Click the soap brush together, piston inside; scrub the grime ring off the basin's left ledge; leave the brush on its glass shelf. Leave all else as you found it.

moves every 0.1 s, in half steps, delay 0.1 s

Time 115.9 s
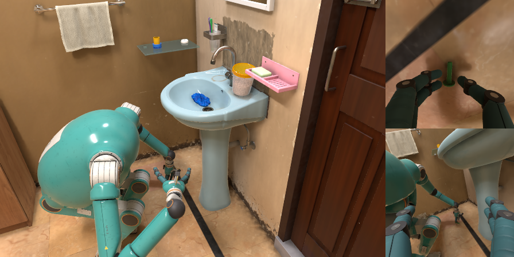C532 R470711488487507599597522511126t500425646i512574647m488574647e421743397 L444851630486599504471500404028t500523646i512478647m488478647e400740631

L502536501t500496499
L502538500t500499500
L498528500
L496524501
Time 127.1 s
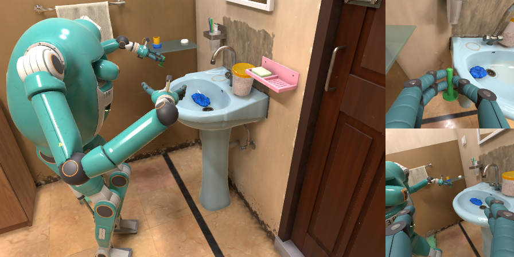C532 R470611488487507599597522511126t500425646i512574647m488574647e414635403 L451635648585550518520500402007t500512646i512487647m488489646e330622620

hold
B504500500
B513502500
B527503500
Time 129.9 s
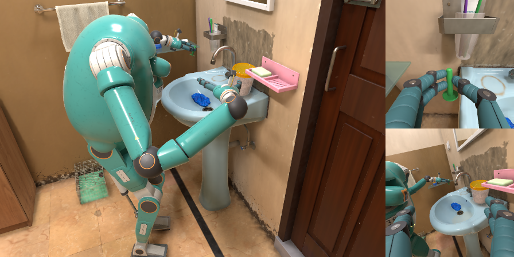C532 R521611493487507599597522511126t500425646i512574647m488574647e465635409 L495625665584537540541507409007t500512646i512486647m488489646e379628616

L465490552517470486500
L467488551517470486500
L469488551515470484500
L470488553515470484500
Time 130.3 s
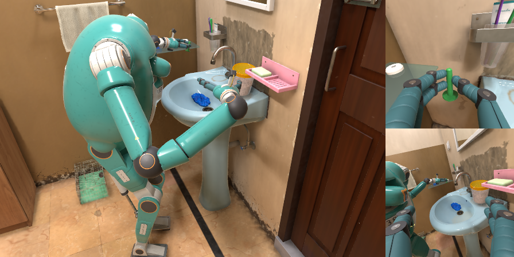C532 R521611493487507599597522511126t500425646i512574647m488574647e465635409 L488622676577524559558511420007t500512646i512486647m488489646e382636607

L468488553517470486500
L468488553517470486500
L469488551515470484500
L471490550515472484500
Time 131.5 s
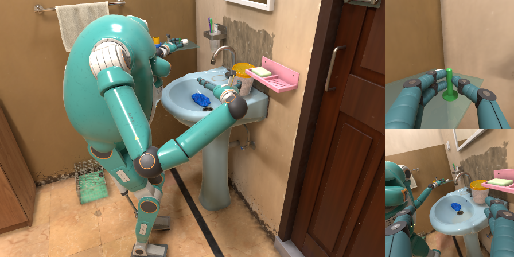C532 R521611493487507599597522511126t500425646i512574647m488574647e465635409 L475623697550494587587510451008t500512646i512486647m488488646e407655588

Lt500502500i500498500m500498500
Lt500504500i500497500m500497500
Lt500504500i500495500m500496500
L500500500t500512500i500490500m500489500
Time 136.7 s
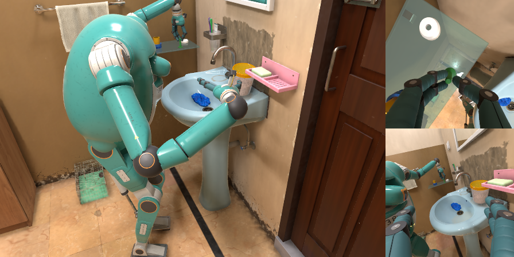C532 R521611493487507599597522511126t500425646i512574647m488574647e465634409 L477618698505598518578507438005t500512645i512490647m488491647e410587657

Lt500498500i500505500m500505500
Lt500500499i500500499m500501499
Lt500500499i500500499
hold
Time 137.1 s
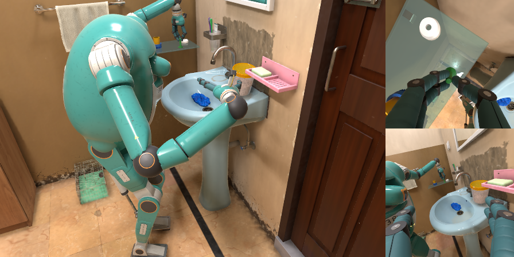C532 R521611493487507599597522511126t500425646i512574647m488574647e465634409 L477618698505598518578507438003t500512645i512491647m488493647e410587657

Lt500499500
hold
hold
L500492500
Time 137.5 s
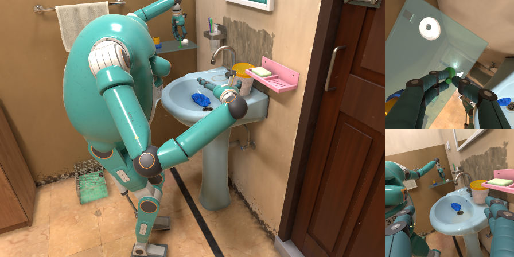C532 R521611493487507599597522511126t500425646i512574647m488574647e465634409 L477618698505598518578507438004t500512645i512491646m488492646e410587657

L496480501e494482499
L472466503500498500500e474464496
L445456503500494500500e456456490
L425450506498490499500e442452483
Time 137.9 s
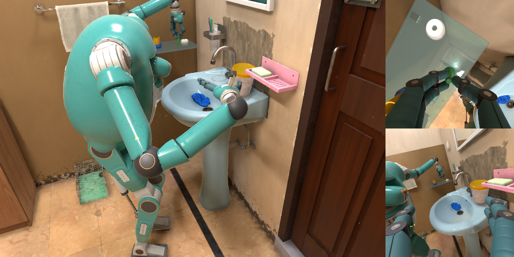C532 R522611493487507599597522511126t500425646i512574647m488574647e465635409 L473613698505598518579507439004t500512645i512491646m488492646e408583657

L417452506496490501500e446468480
L413452507498490500500e452486481
L413454507498490500500e456494480
L413452507496490501500
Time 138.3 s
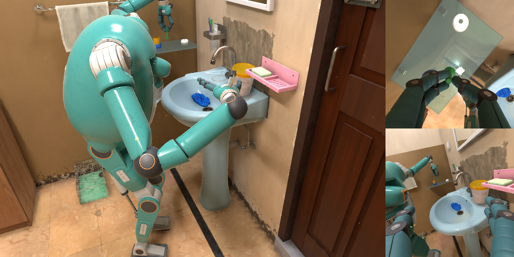C532 R521611493487507599597522511126t500425646i512574647m488574647e465635409 L455603699504598517583506445004t500512645i512491646m488492646e397576653

L419458505496490501500
L441486504
L467514502500496500500
L488526501
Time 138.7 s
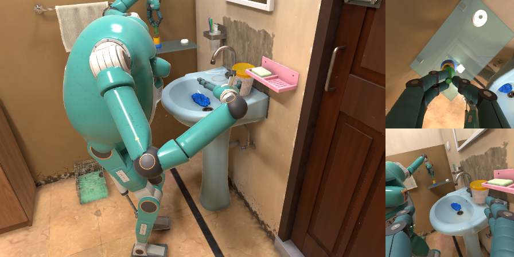C532 R521611493487507599597522511126t500425646i512574647m488574647e465635409 L440597700503599515586505450004t500512645i512491646m488492646e389575649

L496524501
L500514500
hold
hold
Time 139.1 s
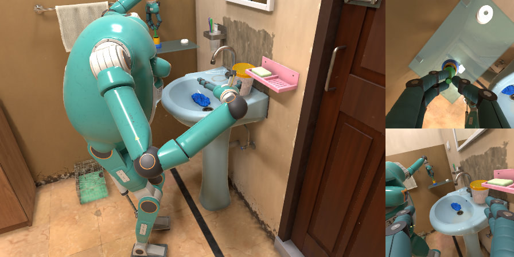C532 R521611493487507599597522511126t500425646i512574647m488574647e465635409 L439601700503599515587505450004t500512645i512491646m488492646e387578648

hold
L501504504496500499500
L502508508495500497500
L504516507
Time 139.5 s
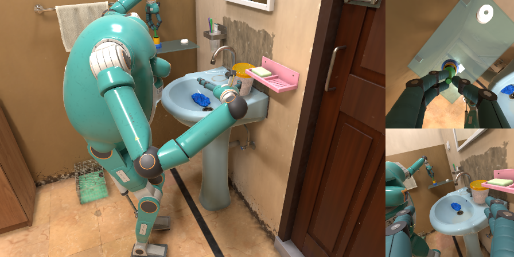C532 R521611493487507599597522511126t500425646i512574647m488574647e465635409 L440602701504599513587503450004t500512645i512491646m488492646e388578648

L503524503
L500534500
L500538498
L500534500
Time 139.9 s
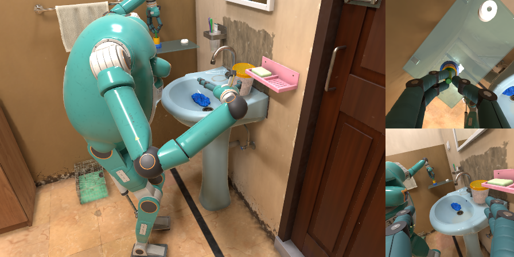C532 R521611493487507599597522511126t500425646i512574647m488574647e465635409 L440608701504599513587503450004t500512645i512491646m488492646e387580648

L500526500
L500514500498500500500
L500504500t500501500i500499500m500499500
Lt500503500i500497500m500497500
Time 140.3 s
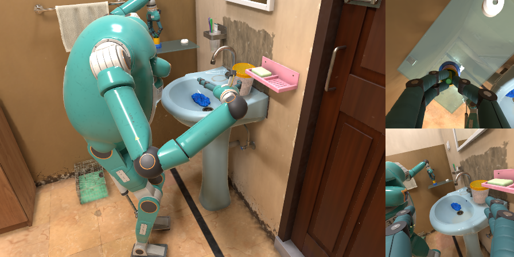C532 R521611493487507599597522511126t500425646i512574647m488574647e465635409 L440612702504599512587503450004t500512645i512491646m488492646e386583647

Lt500504500i500496500m500496500
Lt500505500i500495500m500495500
Lt500511500i500488500m500486500
Lt500511500i500487500m500486500
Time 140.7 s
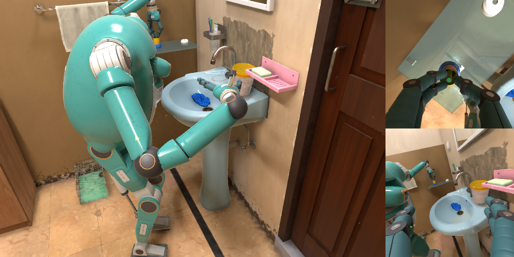C532 R521611493487507599597522511126t500425646i512574647m488574647e465635409 L440612701504599512587503450013t500517645i512486646m488488646e386583647

Lt500508500
hold
hold
hold
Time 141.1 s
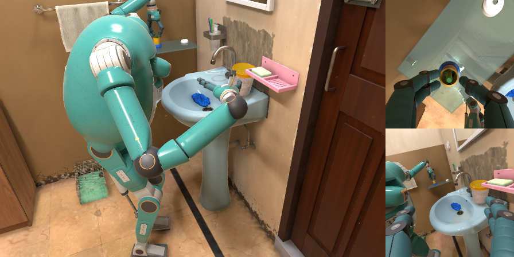C532 R521611493487507599597522511126t500425646i512574647m488574647e465635409 L440612701504599512587503450034t500526645i512475646m488475646e386583647

hold
hold
L500486500t500509500i500492500m500491500
L502474501t500512500i500488500m500488500
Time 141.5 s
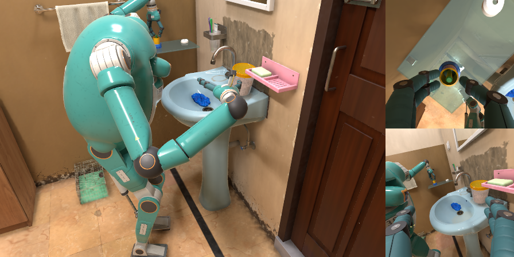C532 R521611493487507599597522511126t500425646i512574647m488574647e465635409 L440611702504599512587503450037t500528645i512473646m488473646e387583647

L517472510500498500500
L536480522t500506500
L560498535500498500500
L577516545500498500500e568478533
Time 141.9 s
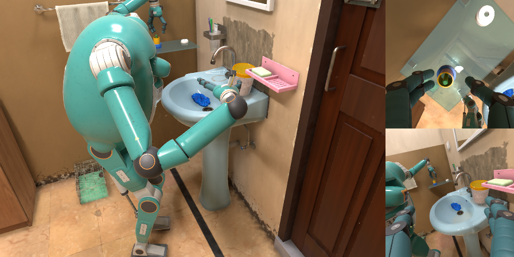C532 R521611493487507599597522511126t500425646i512574647m488574647e465635409 L445607705504599512587502451057t500538645i512463646m488464646e391580650

L584522549500498500500
L584522549
L584524548502498500500
L581524546
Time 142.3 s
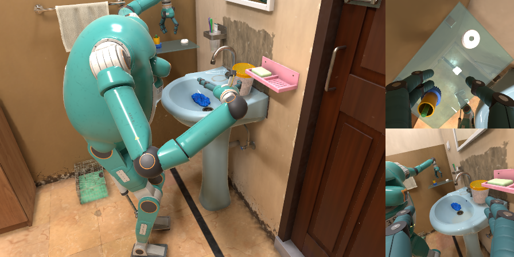C532 R521611493487507599597522511126t500425646i512574647m488574647e465635409 L463612715504599511588502452058t500538645i512463646m488463646e407575657

L572522542502498500500
L564518536500498500500
L555518532e580470499
L539518525502498500500
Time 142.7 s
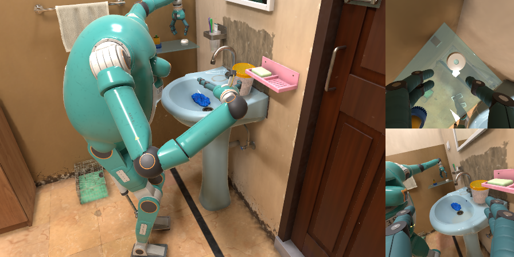C532 R521611493487507599597522511126t500425646i512574647m488574647e465635409 L480617725503599511589502454058t500538645i512463646m488463646e431569660

L521518518
L508512508
hold
hold
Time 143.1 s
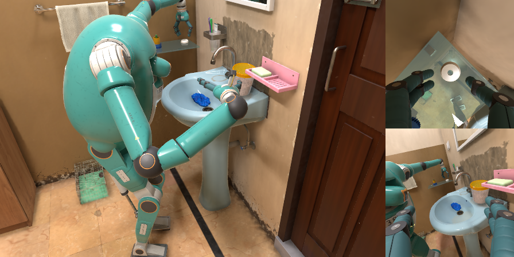C532 R521611493487507599597522511126t500425646i512574647m488574647e465635409 L483619727504599512589502454058t500538645i512463646m488463646e437568660

L500504498t500499500i500501500m500501500
L502516500t500497500i500502500m500502500
L504528501t500495500i500503500m500503500
L504534501t500498500i500501500m500502500
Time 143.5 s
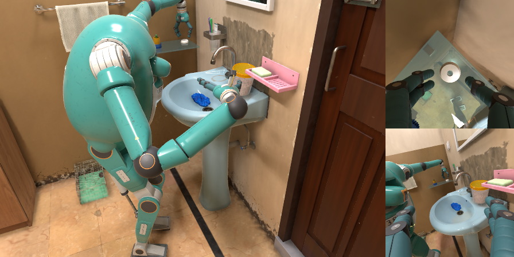C532 R521611493487507599597522511126t500425646i512574647m488574647e465635409 L483621727503599512589502454056t500537645i512464646m488464646e436569660

L502534501502502500500t500501500m500500501
L502530501m500499500
L503526503t500501500
L500516502
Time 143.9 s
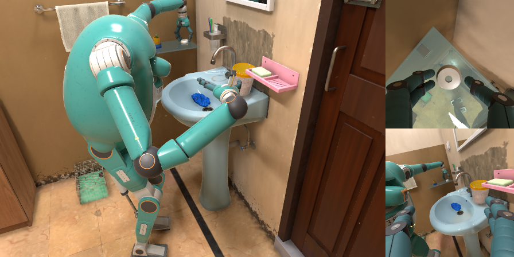C532 R521611493487507599597522511126t500425646i512574647m488574647e465635409 L483628727504599513589503454055t500536645i512465646m488465647e436572660

hold
Lt500495500i500505500m500505500
hold
hold
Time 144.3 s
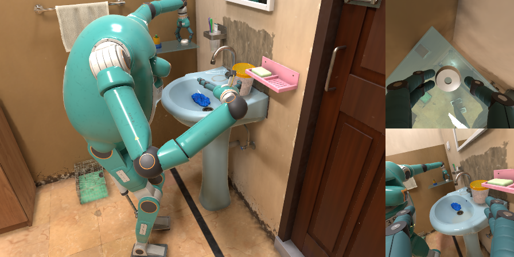C532 R521611493487507599597522511126t500425646i512574647m488574647e465635409 L484629727504599513589502454050t500534645i512467646m488466646e436573660

Lt500495500i500505500m500505500
Lt500495500i500505500
Lt500495500i500505500m500505500
Lt500501500i500499500
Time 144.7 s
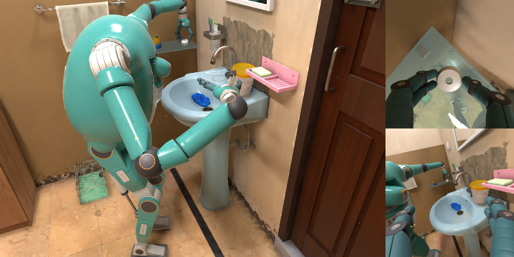C532 R521611493487507599597522511126t500425646i512574647m488574647e465635409 L484629727504599513589502454045t500531646i512471647m488469646e436573660

Lt500499500i500501500m500499500
Lt500496499i500503499m500502500
Lt500494499i500505499
Li500504499
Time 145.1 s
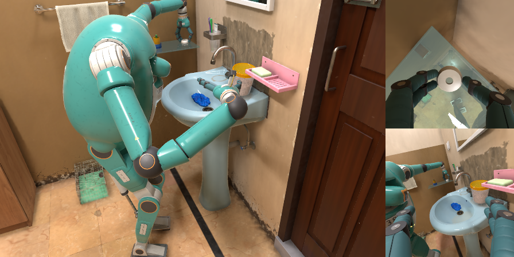C532 R521611493487507599597522511126t500425646i512574647m488574647e465635409 L484629727504599513589502454044t500532645i512471646m488469646e436573660

hold
hold
L498492500
L494482499
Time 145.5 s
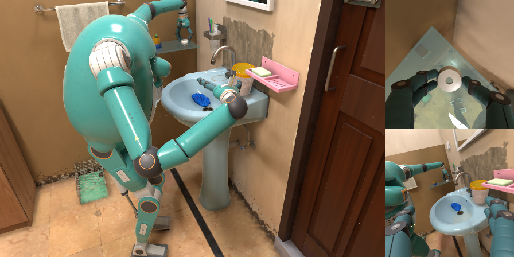C532 R521611493487507599597522511126t500425646i512574647m488574647e465635409 L484629727504599513589502454043t500531645i512471646m488469646e436573660

L484474492500498500500m500504499
L469474481
L461476476500496500500
L455474474498496500500
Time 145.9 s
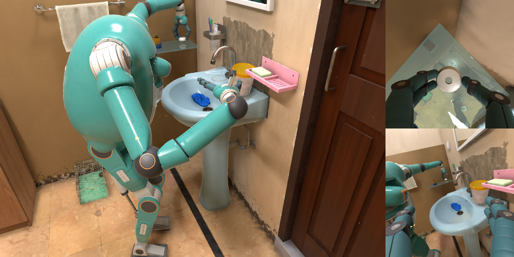C532 R521611493487507599597522511126t500425646i512574647m488574647e465635409 L478623724503599513589503455042t500530645i512472646m488469646e427571660

L442466465498496500500
L429458454500496498500
L422454449500494498500
L420454452498494500500
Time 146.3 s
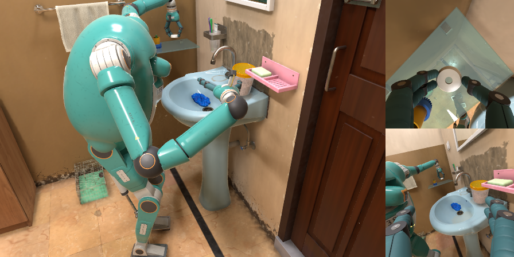C532 R521611493487507599597522511126t500425646i512574647m488574647e465635409 L463614715504599513591502458042t500530645i512472646m488469646e408573657

L422456451498494500500
L424456451498496500500
L424456451498496500500
L429466455498496500500
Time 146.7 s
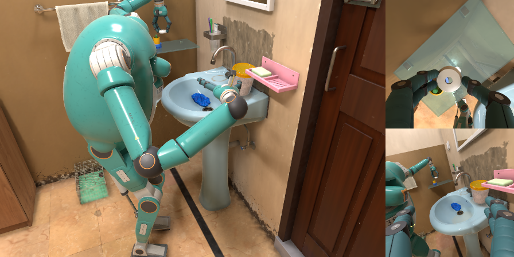C532 R521611493487507599597522511126t500425646i512574647m488574647e465635409 L448606706503599513592502461042t500530645i512472646m488469646e395574652

L451492469498496500500
L473516482
L490528492
L500524498498500500500
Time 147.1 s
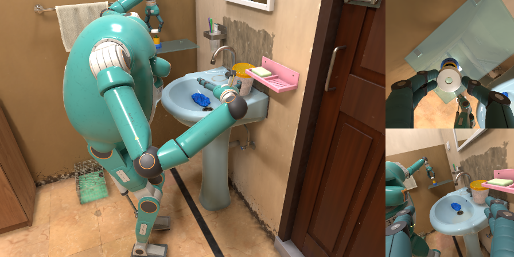C532 R521611493487507599597522511126t500425646i512574647m488574647e465635409 L439605699502599513593503463042t500530645i512472646m488469646e386577647

L502512500
L500504500
hold
hold
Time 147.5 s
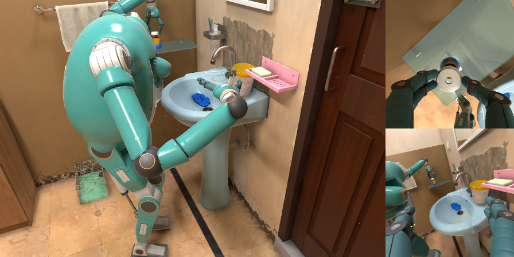C532 R521611493487507599597522511126t500425646i512574647m488574647e465635409 L439607699502599512593502463042t500530645i512472646m488469646e385578647

L504504507508500498500
L508510515514500499500
L505518511512500499500
L503526503
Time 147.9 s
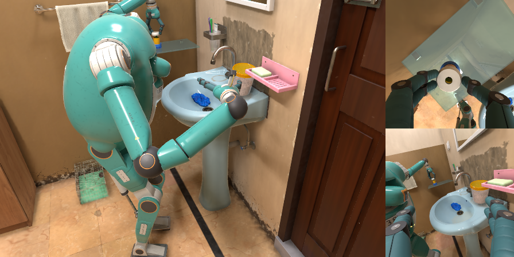C532 R521611493487507599597522511126t500425646i512574647m488574647e465635409 L440609701503598519593504464042t500530645i512472646m488469646e384579646

L502530500
L500526500t500497500i500502500m500503500
L500516500t500499500i500501500m500501500
L500508500498500500500t500501500i500499500m500499500
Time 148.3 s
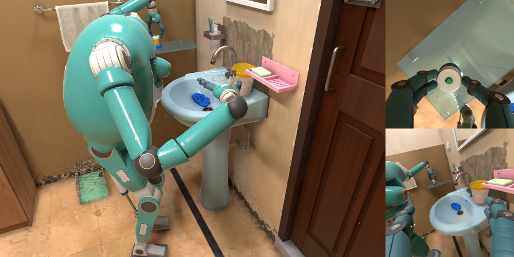C532 R521611493487507599597522511126t500425646i512574647m488574647e465635409 L440614702503598520593504464043t500530646i512472646m488469646e383582645

L500504502488500501500t500502500i500498500m500498500
L501502504478500503500t500503500i500497500m500497500
L499502504474500504500i500497500
L499502504476500504500m500499500
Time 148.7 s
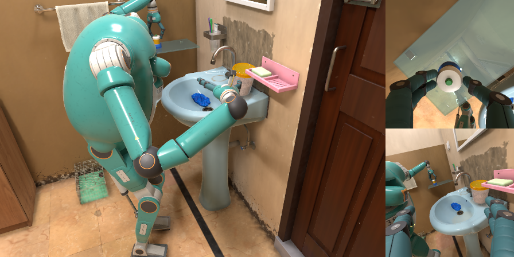C532 R521611493487507599597522511126t500425646i512574647m488574647e465635409 L440615702501600507593501463048t500533646i512469646m488467646e388581648

L500500502486500501500i500498500
Lt500501500
hold
hold
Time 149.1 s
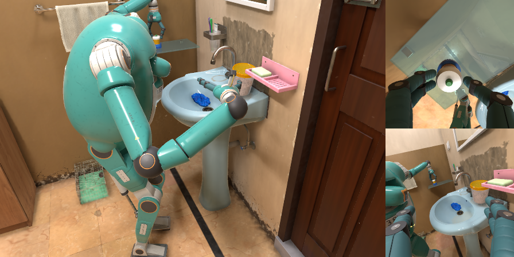C532 R521611493487507599597522511126t500425646i512574647m488574647e465635409 L440615702501600500593499463050t500534646i512467646m488466646e390580650

hold
hold
L498500500
L498502500
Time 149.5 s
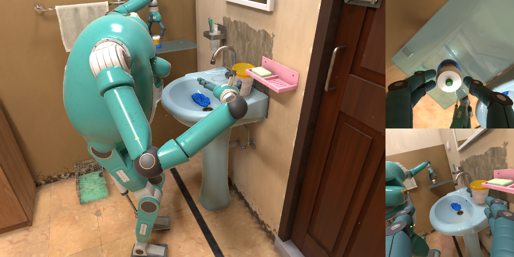C532 R521611493487507599597522511126t500425646i512574647m488574647e465635409 L440615702501600501593500463050t500534646i512467646m488466646e390580650

hold
L500500500498500500500
hold
L500500500t500496500i500504500m500504500
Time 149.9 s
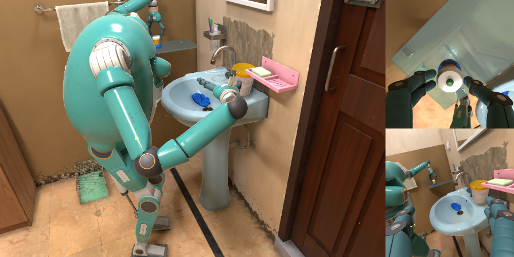C532 R521611493487507599597522511126t500425646i512574647m488574647e465635409 L440615702500600500593499463050t500534646i512467646m488466646e390579650

L500502500t500495500m500505500
L502502500500500502500t500495500i500504500
L502502500t500500499i500499500m500505500
L502504500t500493498i500505499m500505499
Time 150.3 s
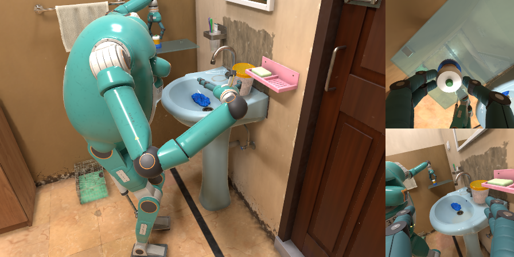C532 R521611493487507599597522511126t500425646i512574647m488574647e465635409 L440615702500600500593500463045t500531646i512469646m488470647e390579650

L500508500t500478493i500516496m500516496
L500512500t500466486i500527492m500525492
L500518500t500463483i500529490m500529489
L498520500i500529490m500529490
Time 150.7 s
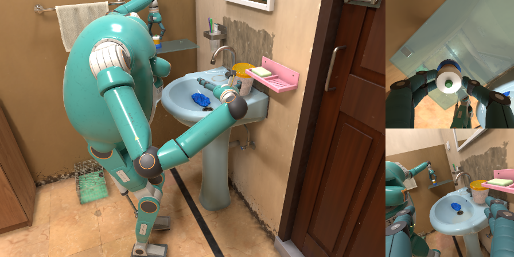C532 R521611493487507599597522511126t500425646i512574647m488574647e465635409 L440616702500600500593500463040t500528644i512471646m488471646e391580650

L499520502i500530490m500530490
L499514502i500529491m500529490
L499496502
L499480502
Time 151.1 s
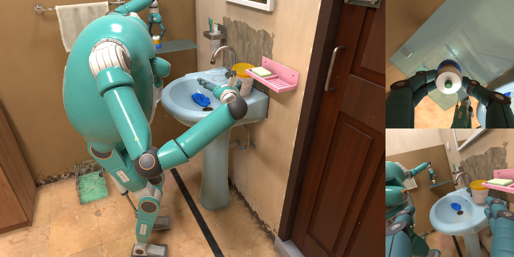C532 R521611493487507599597522511126t500425646i512574647m488574647e465635409 L440617702499600500593501463040t500528644i512471646m488471646e391580650

L500480500
L500488498
hold
hold
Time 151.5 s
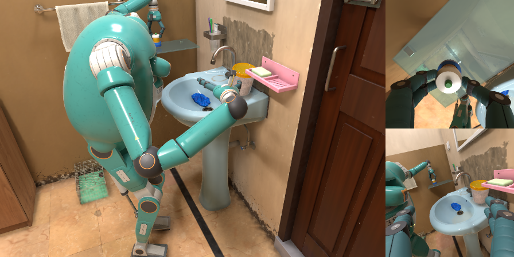C532 R521611493487507599597522511126t500425646i512574647m488574647e465635409 L440614702500600500593500463040t500528644i512471646m488471646e391579650

L502504500
L502508500t500467486i500528491m500528491
L502510500502498501500
L500512500t500475491i500520494m500520494
